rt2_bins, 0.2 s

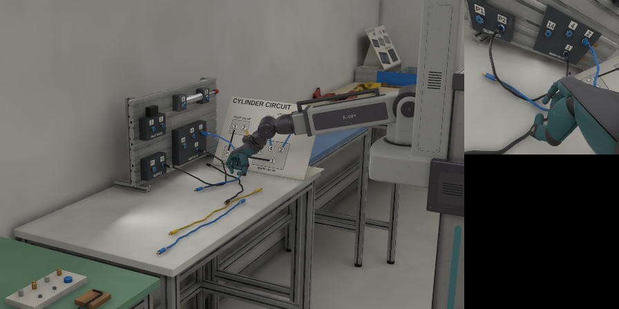R 652 124 35, 5 24 -97, 93 -37 -4, 7, tips 17 30 105, 18 68 105, 6 36 87, -8 32 78, -18 33 70. Base. Camera -469 2328 809, 44 -86 -27, -89 -46 0

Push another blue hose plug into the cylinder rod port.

0 134 125 119 130 134 134 235 128 129 128 128 128 128 128 128 128 128 128 128 128 128 128 128 128 128
